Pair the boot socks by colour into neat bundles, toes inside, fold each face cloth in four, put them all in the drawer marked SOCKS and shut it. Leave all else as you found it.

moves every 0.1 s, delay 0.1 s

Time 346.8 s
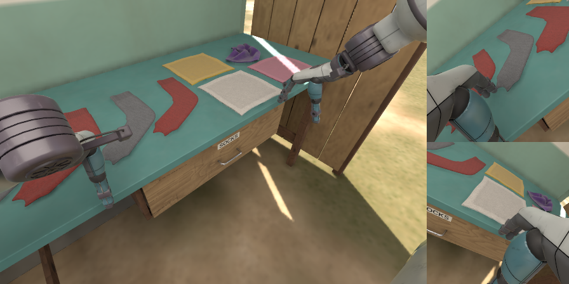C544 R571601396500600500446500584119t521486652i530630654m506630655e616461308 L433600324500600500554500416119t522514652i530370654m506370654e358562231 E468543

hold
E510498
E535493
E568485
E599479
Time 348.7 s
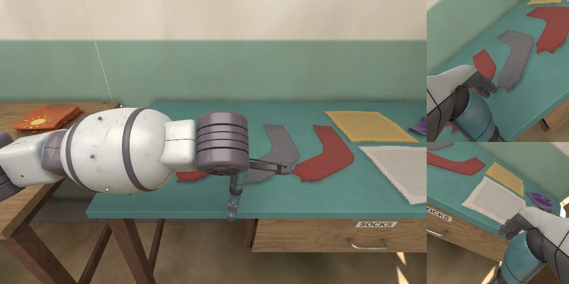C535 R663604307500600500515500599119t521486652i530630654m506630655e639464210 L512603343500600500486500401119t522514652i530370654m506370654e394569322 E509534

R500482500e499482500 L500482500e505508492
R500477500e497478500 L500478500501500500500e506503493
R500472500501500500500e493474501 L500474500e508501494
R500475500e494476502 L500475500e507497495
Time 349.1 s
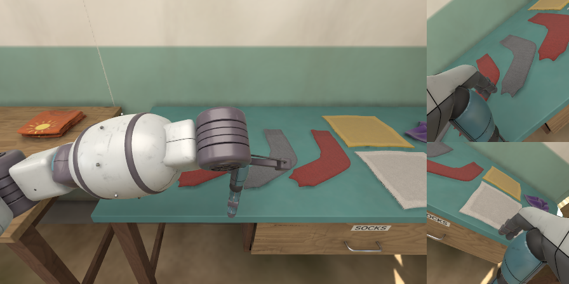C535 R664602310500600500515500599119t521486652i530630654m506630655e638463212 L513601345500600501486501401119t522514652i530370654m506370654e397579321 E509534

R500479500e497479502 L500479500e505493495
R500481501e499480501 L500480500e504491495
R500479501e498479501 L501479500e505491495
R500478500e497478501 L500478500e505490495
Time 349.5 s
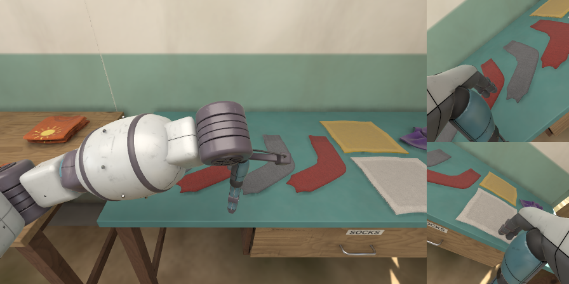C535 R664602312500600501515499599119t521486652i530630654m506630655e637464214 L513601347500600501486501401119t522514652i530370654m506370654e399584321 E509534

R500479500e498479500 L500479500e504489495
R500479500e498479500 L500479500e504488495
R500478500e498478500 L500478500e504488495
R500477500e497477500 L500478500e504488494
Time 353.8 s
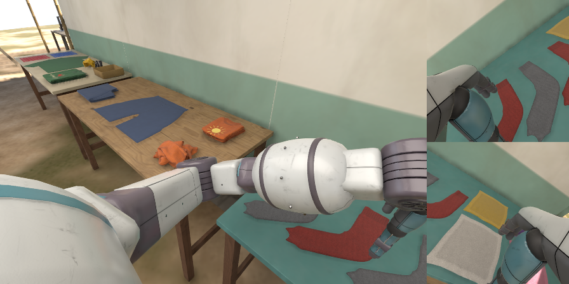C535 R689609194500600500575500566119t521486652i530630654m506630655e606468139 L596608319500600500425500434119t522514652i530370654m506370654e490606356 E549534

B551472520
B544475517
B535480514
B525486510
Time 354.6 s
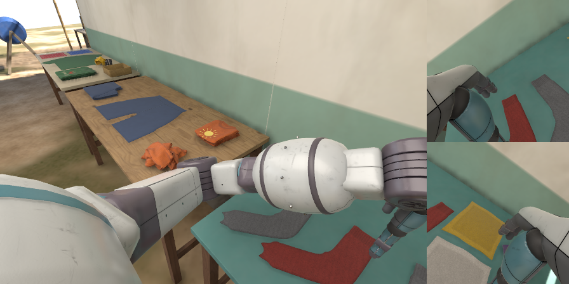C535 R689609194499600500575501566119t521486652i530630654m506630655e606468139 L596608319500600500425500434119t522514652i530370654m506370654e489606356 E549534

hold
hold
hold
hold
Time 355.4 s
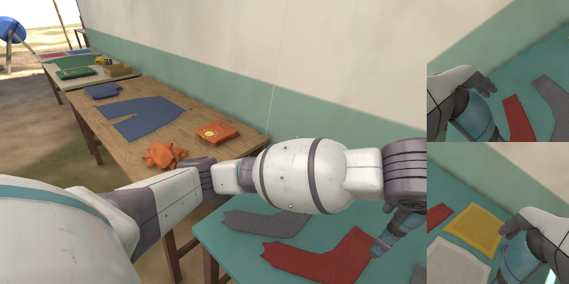C535 R689608194500600500575500566119t521486652i530630654m506630655e607468139 L596608319500600500425500434119t522514652i530370654m506370654e490606356 E549534

E485503
E457510
E422518
E392525
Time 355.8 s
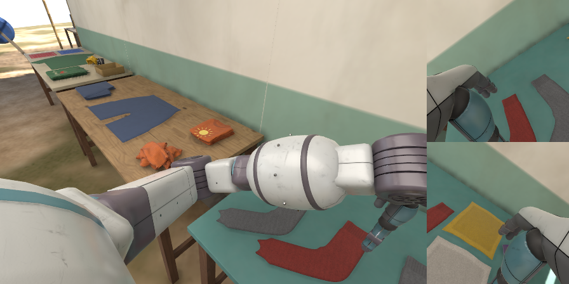C536 R691608212500600500569500573119t521486652i530630654m506630655e614467149 L587607327500600500432500427119t522514652i530370654m506370654e478605355 E543536

E374530
E371530
E384527
E412520
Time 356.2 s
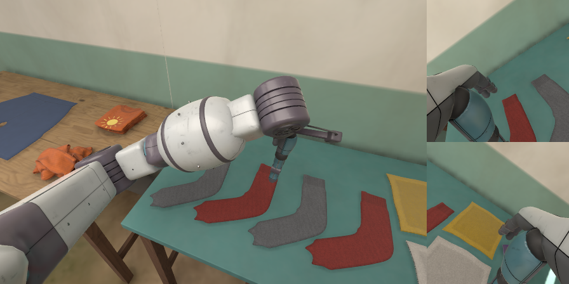C543 R674605309500600500524500597119t521486652i530630654m506630655e638465217 L527605359500600500477500403119t522514652i530370654m506370654e418603328 E514543

hold
hold
hold
hold
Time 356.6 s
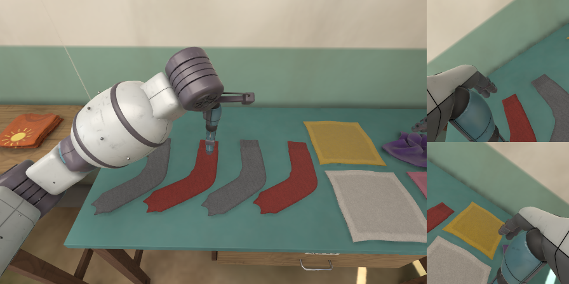C546 R650604348500600500501500600119t521486652i530630654m506630655e637464250 L495603362500600500500500400119t522514652i530370654m506370654e397602307 E500546

hold
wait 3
R501500500
R503499500501501500500
R506499499
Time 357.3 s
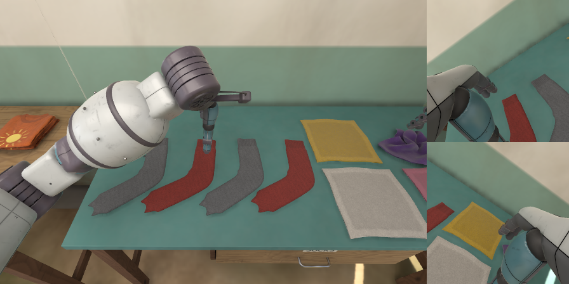C546 R650604349500600500500500600119t521486652i530630654m506630655e636464251 L495603362500600500500500400119t522514652i530370654m506370654e396602307 E500546

R509499498501502499500
R512499498502503499500
R514499498503503499500
R516499497503504499500
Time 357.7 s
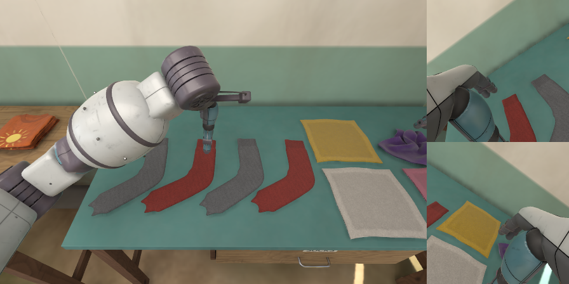C546 R655604348501600503504497600119t521486652i530630654m506630655e641466246 L495603362500600500500500400119t522514652i530370654m506370654e396602307 E500546

R518499496503505499500
R520501495503505499500
R521502495504505500500
R521503496504506499500
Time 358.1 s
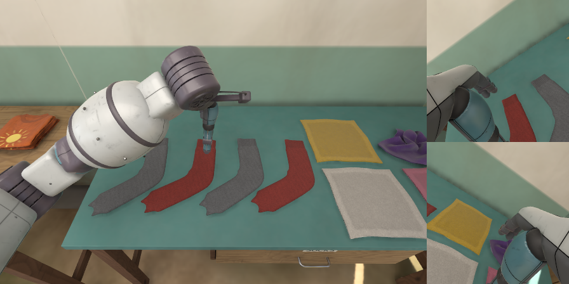C546 R663604347502600508511492599119t521486652i530630654m506630655e647471237 L495603362500600500500500400119t522514652i530370654m506370654e397602307 E500546

R522506495503506499500
R521508494503506500500
R519510495503507500500e522530473
R517513496503507500500e524536472
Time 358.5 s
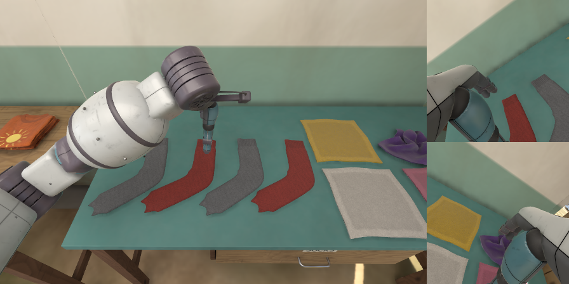C546 R671607345503599511519488597119t521486652i530630654m506630655e653477231 L495603362500600500500500400119t522514652i530370654m506370654e396602307 E500546

R515516496503506500500
R513517497502506500500
R510520499502506501500e518539483
R505521503501506501500e518544483
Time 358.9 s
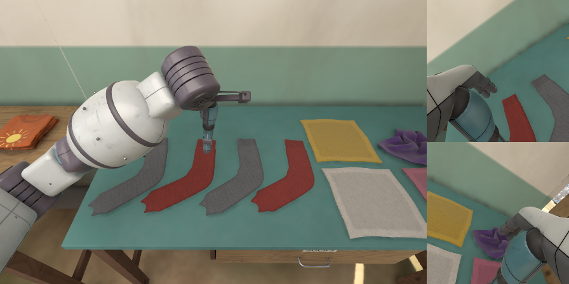C546 R677615344503599515530485594119t521486652i530630654m506630655e663496219 L495603362500600500500500400119t522514652i530370654m506370654e396602307 E500546

R500524505501505502500e517547487
R496526507500504502500e514547492
R492526510500503502500e512547497
R487527513499503502500e510548502
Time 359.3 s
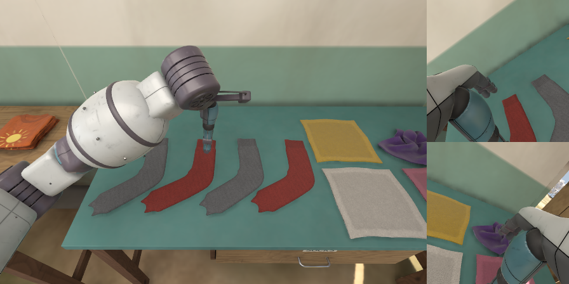C546 R676625346501599514536486592119t521486652i530630654m506630655e669516216 L495603362500600500500500400119t522514652i530370654m506370654e396602307 E500546

R483523517499502502500e508547505
R477524519499501502500e506548509
R473522522499500502500e504547512
R469520525498499502500
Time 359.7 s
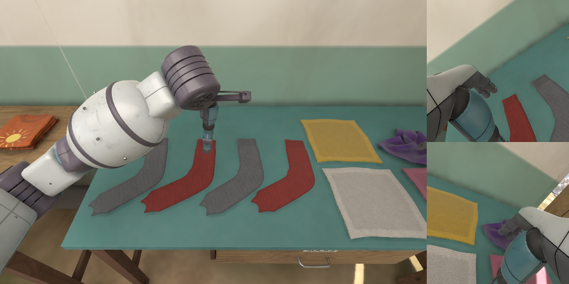C546 R668634353498599513538488592119t521486652i530630654m506630655e672531217 L495603362500600500500500400119t522514652i530370654m506370654e396602307 E500546

R465517527498498502500
R462516527498497502500
R460510529498496501500e495535528
R458507529498496501500e493532531
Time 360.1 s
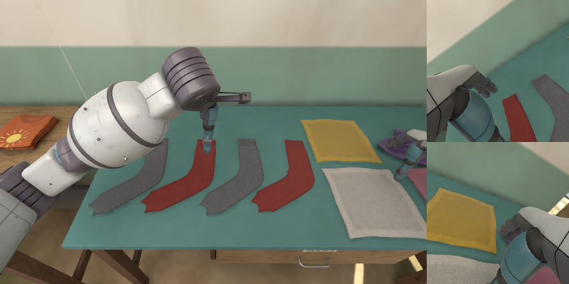C546 R650642366495599509534493594119t521486652i530630654m506630655e671553229 L495604362500600500500500400119t522514652i530370654m506370654e396602307 E500546

R456503530498495501500e492528532
R456501529498495500500e490526534
R456498528498495499500e489521534
R457495527498494499500e488518534
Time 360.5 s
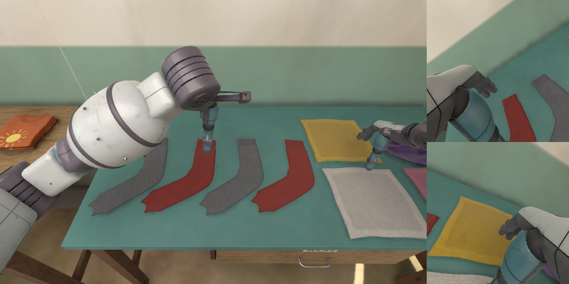C546 R631642378494600505527497596119t521486652i530630654m506630655e667564243 L495603362500600500500500400119t522514652i530370654m506370654e396602307 E500546

R458493525498494499500e488514533
R459492523499494499500e488512531
R461489522499494499500e488509528
R464489519499495499500e487507528
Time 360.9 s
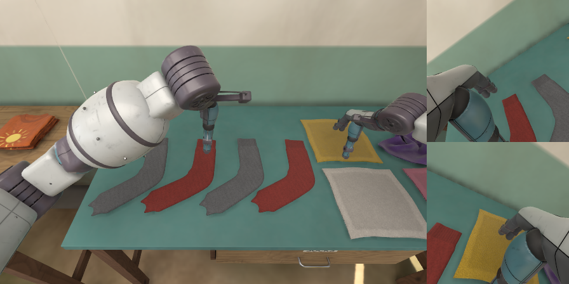C546 R614639388495600502518499598119t521486652i530630654m506630655e662569257 L495603362500600500500500400119t522514652i530370654m506370654e396602307 E500546

R466488517499495498500e488504526
R469490515499495498500e489503524
R473490513499495498500e490501521
R477490511500496498500
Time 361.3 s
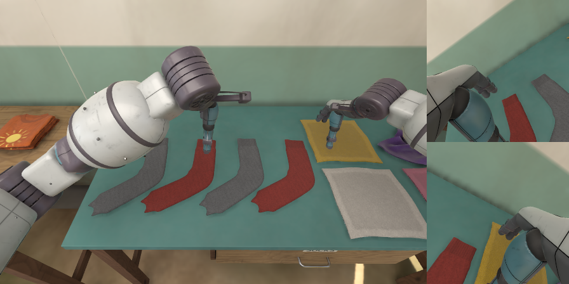C546 R601634395498600500511500599119t521486652i530630654m506630655e657570267 L495603362500600500500500400119t522514652i530370654m506370654e397602307 E500546

R480490509500497499500
R483493507500498499500
R487493506500498499500
R491496504
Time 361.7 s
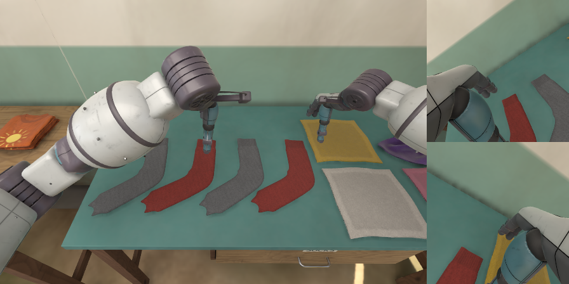C546 R593631398500600500507500600119t521486652i530630654m506630655e654571273 L495603362500600500500500400119t522514652i530370654m506370654e396602307 E500546

R495498502500499500500e499497504
hold
hold
hold
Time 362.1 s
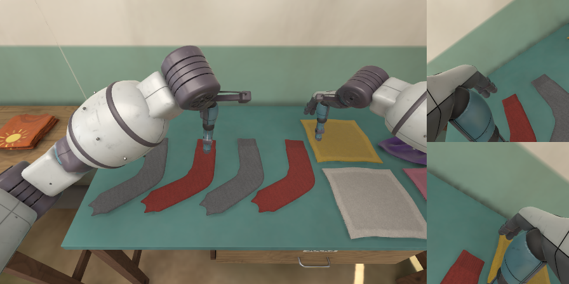C546 R592630399500600500507500600119t521486652i530630654m506630655e653570274 L495603362500600500500500400119t522514652i530370654m506370654e396602307 E500546

hold
R500502500t500502501i500499501m500498500 L505502498500502500500t500499500i500501500m500502500
R500504501t500505501i500495501m500495500 L511503496500505500500t500495501i500505501m500505500
R499507501t500508501i500492501m500492500 L518506494500509500500t500492501i500508501m500508500
R499509501t500509501i500491500m500490500 L523508493500512500500t500490501i500510501m500510500
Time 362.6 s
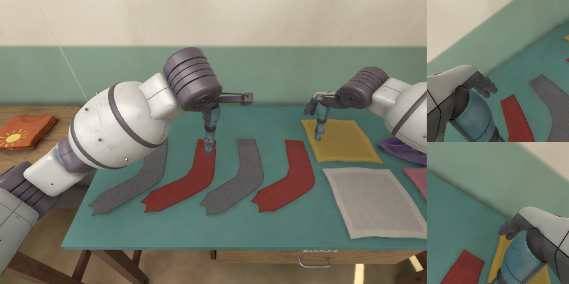C546 R592631399500600500507500600115t522490653i530624655m506627654e653571274 L498604361500600500495500400117t522510653i530374654m506373654e398602307 E500546

R499510501t500510500i500495498m500489500 L525511491500513500500t500490500i500510500m500511500
R499509501t500511500i500497498m500489500 L525512491500514500500t500489500i500510500m500511500
R499509501t500511500i500496499m500489500 L525514491500514499500t499489500i500510500m500511500e505504499
R499510501t500511500i500493500m500489500 L524515492500513499500t499489500i500510500m500511500
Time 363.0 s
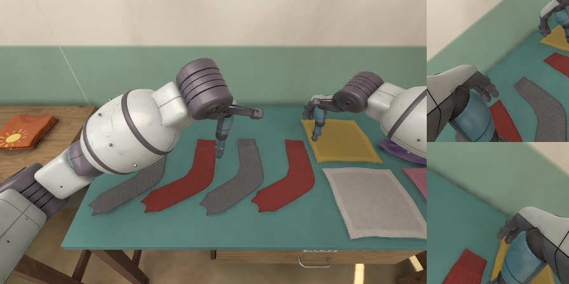C546 R591635399500600500507500600092t522503653i530616655m506613654e652573275 L508609357499600500476500403090t522497653i530387655m506387654e401604307 E500546

R499510501t500511500i500490500m500489500 L524516491500513499500t500489500i500511500m500511500
R499510501t500510500i500490500m500489500 L524517491500513499500t500489500i500511500m500511500
R499509501t500510500i500489500m500489500 L524518491500513500500t500490500i500511500m500511500
R499509501t500509500i500489500m500489500 L523519492500513500500t500491500i500511500m500511500
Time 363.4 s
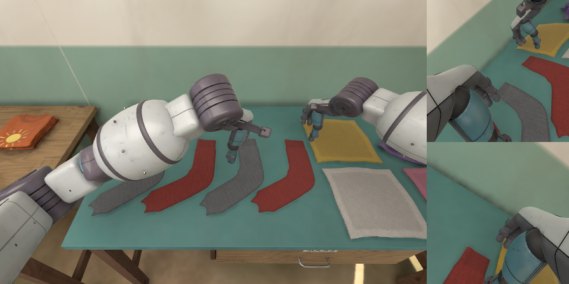C546 R591639400500600500507500600066t522516653i530604655m506600655e651574275 L519616353499600500457500410063t521484653i530401655m506400654e405607307 E500546

R499510501t500509500i500489500m500495500 L523520492500514499500t500491500i500506500m500505500
R498510501t500508500i500489500m500495500 L523521492500514499500t500493500i500506500m500505500
R498510501t500502500i500495500m500496500 L523522492500513499500t500498500m500504500
R499510501t500502500i500496500 L523522492500513499500t500502500i500501500m499500500
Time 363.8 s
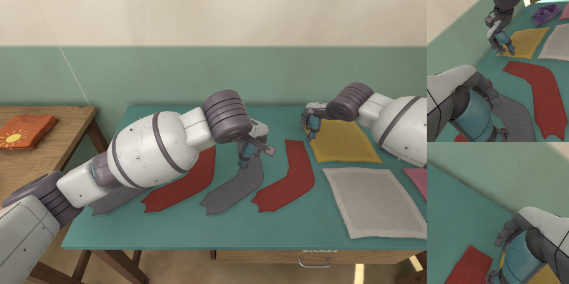C546 R590643400500600500507500600045t522526653i530590655m506591655e650576276 L529625350499600500440500420044t521474653i530410655m506409654e408611306 E500546

R500510501t500504499i500497499 L522522493500513499500t501496499i500504499m500502499e507504499
R499509501t500501500i500499500 L522523493500513500500t500499500i500501500m500501500
R499509501t500502500i500498500m500499500 L522523492500512500500t500498500i500502500m500501500
R499510501t500499500i500501500m499500500 L522526492500512499500t500495499i500503499m500502500
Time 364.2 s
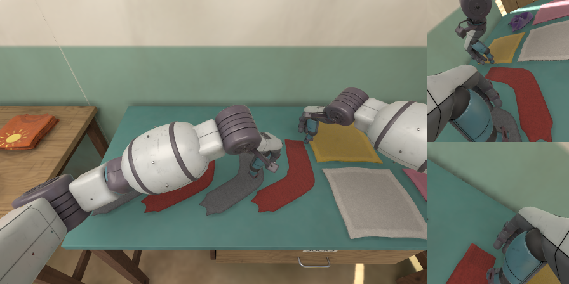C546 R590648401500600500507500600040t522528653i530588654m506588654e649578276 L539635347499600500426499433040t522473653i530413655m506411654e412613306 E500546

R499510501m500501500 L521528493500511499500t500499500i500499500m500501500
R498510501m500501500 L520530493500511499500
R498509501 L518529493500510499500
R499506501 L515525495500508500500m500499500
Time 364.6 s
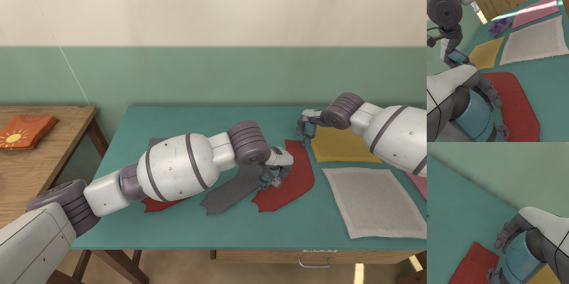C546 R589652401500600500507500600041t522527653i530588654m506589654e648580277 L547647344499600500416500446039t521472653i530413655m506412654e417617304 E500546

R500504501 L511518497500506500500
R500503500 L507512497500504499500
L503506498
hold
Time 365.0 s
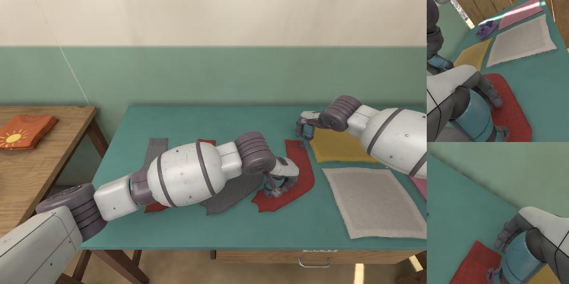C546 R589654401500600500507500600041t522527653i530589654m506589654e648581277 L552654342500600500412500453040t521472653i530412655m506411654e419618304 E500546

R500500500 L500500500
hold
hold
hold
R497503498e500497502 L498502500
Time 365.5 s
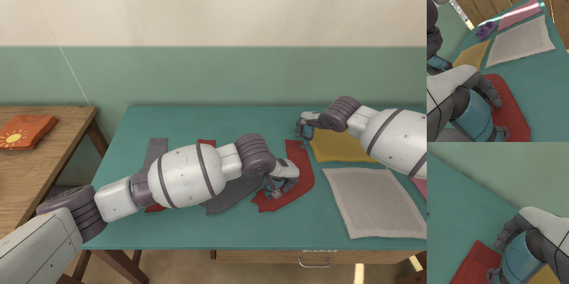C546 R589654401500600500507500600041t522527653i530589654m506589654e648581277 L552654342500600500412500453040t521472653i530412655m506411654e419619304 E500546

R495505496e500499501 L497505499
R494506496 L497507499
R494507496499500499500 L497507499
R494507496 L497506499e497498500
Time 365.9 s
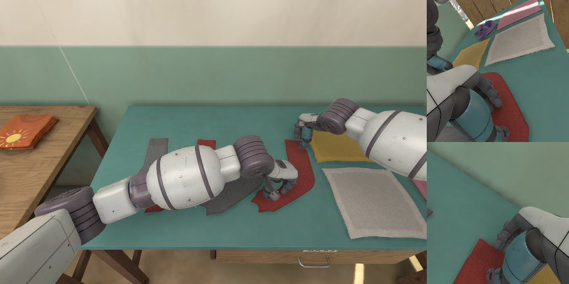C546 R587656400500600500507500600041t522527653i530589654m506589654e648581277 L551656342500600500412500453040t521472653i530412655m506411654e418620302 E500546

R494506496 L498506499e497498500
R497504497 L499503500e499499500
R499502498 Le500501500
hold
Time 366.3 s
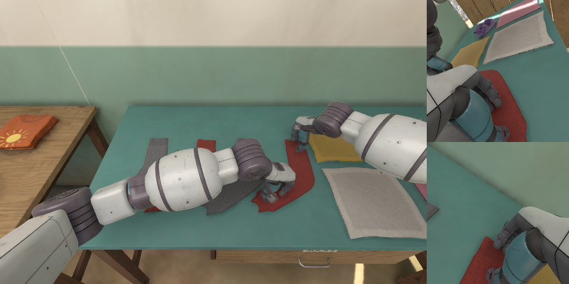C546 R585658398501600499507501600041t522527653i530589654m506589654e647582277 L550658342500600500412500453040t521472653i530412655m506411654e417619302 E500546

hold
hold
R500501500 L499501500
R500503500 L500503500
R500504500 L500503500
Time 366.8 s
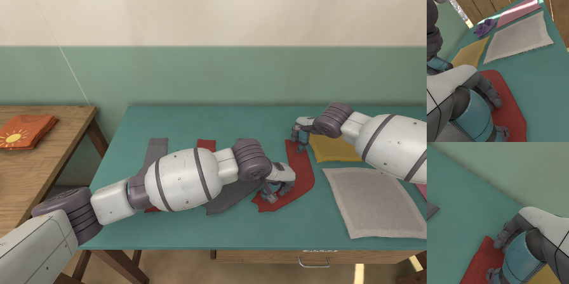C546 R585658398501600499507501600041t522527653i530589654m506589654e647582277 L550658342500600500412500453040t521472653i530412655m506411654e417619302 E500546

R500503500 L500503500
R500503500 L500503500
R500503500 L500503500
R500503500 L500502500
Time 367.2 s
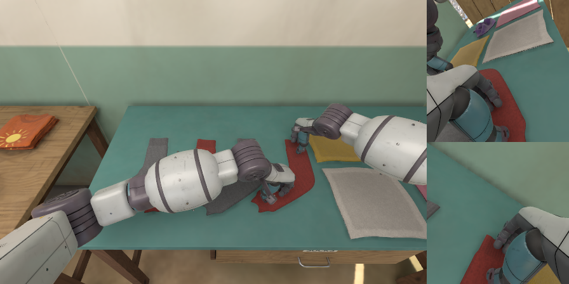C546 R585660398501600499507501600041t522527653i530589654m506589654e647583277 L550660341500600500412500453040t521472653i530412655m506411654e417620302 E500546

R500502501 L500503500
R500503500 L500503500
R500503500 L500503500
R500503500 L500503500
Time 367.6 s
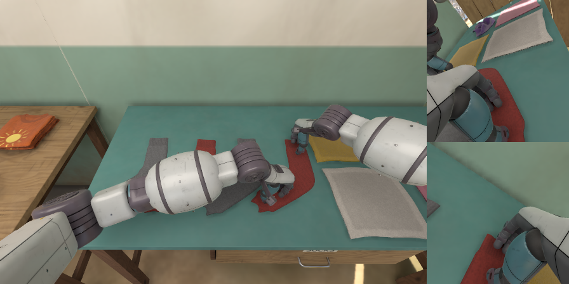C546 R585661398501600499507501600041t522527653i530589654m506589654e647583277 L550661341500600500412500453040t521472653i530412655m506411654e417620301 E500546

L500503500
R499501500
hold
hold
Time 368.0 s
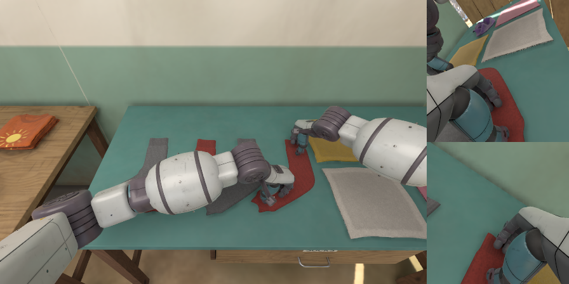C546 R585662398501600499507501600041t522527653i530589654m506589654e647584277 L550661342500600500412500453040t521472653i530412655m506411654e417620301 E500546

hold
R500501500 L500503500m500500501
R501502501 Li501499500
R501504501 Lt500501501
R500504500
R500504500t500503500m500499500 Li500499500
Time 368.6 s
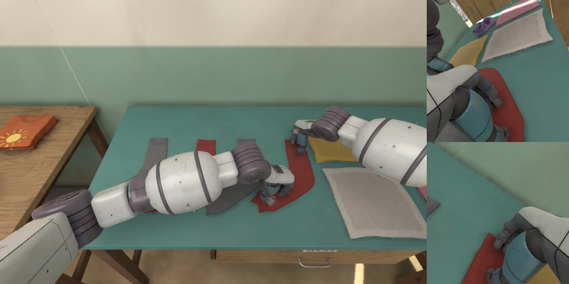C546 R585662398501600500507500600041t521527653i529588654m506588654e647584277 L550661342500600500412500453040t521472654i530412655m506412655e417620302 E500546

Rt500506500i500498500m500498500 L500504500
Rt500507499i500497500
Rm500498500 Lt501501500
Rm500498500
Rt500501500m500499500
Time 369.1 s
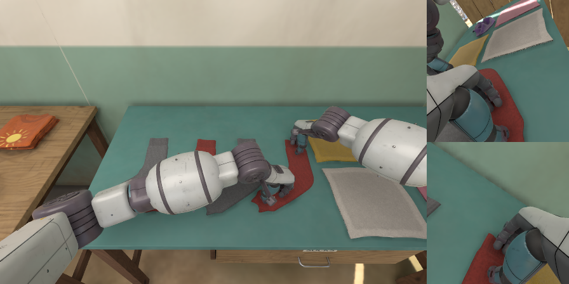C546 R585662399501600500507500600033t521533652i529586654m506586654e647584277 L550661342500600500412500453040t521472654i530411655m506412655e417620302 E500546

Rt500499500 Lm500500499
Rt500498501 Li499500500
Ri500500501 Lt501502500
L500503501
hold
Rm500499500 L500503500500500500500
Rt501506499i500496499m500497500 Lt500497500i500503500m500502501
Rt502517496i500489497m500493498 Lt500495500i501504500m500504501
Rt503528492i500482495m500490497 L500504501i501505500
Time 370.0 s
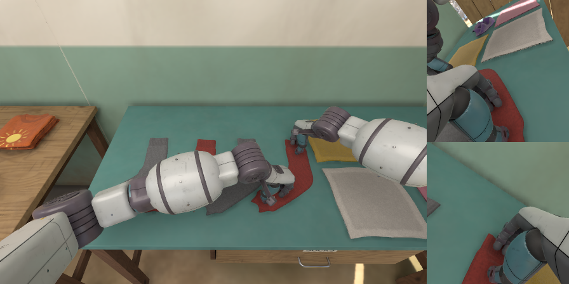C546 R585662399501600500507500600030t522534653i529584654m506584654e647584277 L550661342500600500412500453039t521472653i529412655m506413654e417620302 E500546

Rt502526491i500483495m500490497 Lt500495500i500505500m500505500
Rt501518493i500488496m500493498 L499503500t500496500i500505500m500506500
R500502500t501513495i500490497m500494499 Lt500496500i500505500
R500503500i500489497 Lt500496500i500506500m500506500
